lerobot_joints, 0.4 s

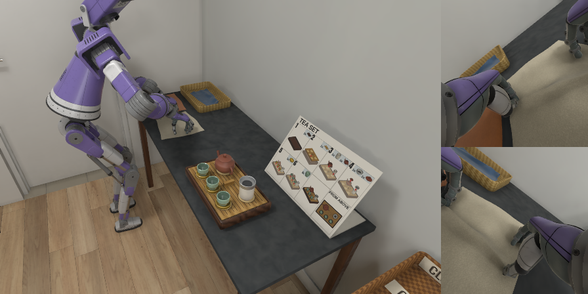R joints 52 71 -74 127 5 -56 82, 374 -241 775, 1 0 -100, 100 -1 1, 56, tips 15 7 125, 21 68 125, 4 88 125, -12 64 122. L joints 40 10 -64 110 -16 -91 62, 375 -56 775, 2 0 -100, -100 0 -2, 0, tips 17 -51 118, 19 -59 125, 4 -63 125, -12 -54 122. Torso joints 441. Base. Camera -65 -1518 1636, 38 72 -59, 89 -45 3
{"right_j1.pos": 52.1, "right_j2.pos": 70.5, "right_j3.pos": -74.3, "right_j4.pos": 127.2, "right_j5.pos": 5.2, "right_j6.pos": -56.5, "right_j7.pos": 82.3, "right_grip.pos": 59, "right_thumb_x.pos": 15.1, "right_thumb_y.pos": 6.6, "right_thumb_z.pos": 124.5, "right_index_x.pos": 20.8, "right_index_y.pos": 68.4, "right_index_z.pos": 125.4, "right_middle_x.pos": 4.5, "right_middle_y.pos": 87.5, "right_middle_z.pos": 125.3, "right_ring_x.pos": -12.4, "right_ring_y.pos": 64.3, "right_ring_z.pos": 121.7, "left_j1.pos": 40.1, "left_j2.pos": 9.7, "left_j3.pos": -63.9, "left_j4.pos": 110.3, "left_j5.pos": -16.4, "left_j6.pos": -91.4, "left_j7.pos": 62.4, "left_grip.pos": 0, "left_thumb_x.pos": 17.1, "left_thumb_y.pos": -50.9, "left_thumb_z.pos": 117.9, "left_index_x.pos": 19.3, "left_index_y.pos": -59.0, "left_index_z.pos": 125.1, "left_middle_x.pos": 4.1, "left_middle_y.pos": -62.9, "left_middle_z.pos": 125.4, "left_ring_x.pos": -12.3, "left_ring_y.pos": -54.3, "left_ring_z.pos": 121.7, "t1.pos": 440.9, "forward.pos": 0.0, "left.pos": 0.0, "turn_left.pos": 0.0}

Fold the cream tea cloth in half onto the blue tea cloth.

{"right_j1.pos": 52.0, "right_j2.pos": 70.4, "right_j3.pos": -74.5, "right_j4.pos": 127.1, "right_j5.pos": 5.4, "right_j6.pos": -56.6, "right_j7.pos": 82.2, "right_grip.pos": 0, "right_thumb_x.pos": 18.8, "right_thumb_y.pos": 59.4, "right_thumb_z.pos": 109.7, "right_index_x.pos": 19.5, "right_index_y.pos": 36.7, "right_index_z.pos": 115.2, "right_middle_x.pos": 4.5, "right_middle_y.pos": 64.7, "right_middle_z.pos": 121.9, "right_ring_x.pos": -12.4, "right_ring_y.pos": 63.0, "right_ring_z.pos": 121.6, "left_j1.pos": 39.8, "left_j2.pos": 9.8, "left_j3.pos": -63.9, "left_j4.pos": 110.2, "left_j5.pos": -16.1, "left_j6.pos": -91.5, "left_j7.pos": 62.4, "left_grip.pos": 0, "left_thumb_x.pos": 20.1, "left_thumb_y.pos": -72.9, "left_thumb_z.pos": 104.9, "left_index_x.pos": 19.6, "left_index_y.pos": -34.8, "left_index_z.pos": 113.9, "left_middle_x.pos": 5.1, "left_middle_y.pos": -45.9, "left_middle_z.pos": 119.4, "left_ring_x.pos": -12.3, "left_ring_y.pos": -53.6, "left_ring_z.pos": 121.7, "t1.pos": 440.6, "forward.pos": 0.0, "left.pos": -0.1, "turn_left.pos": 0.0}
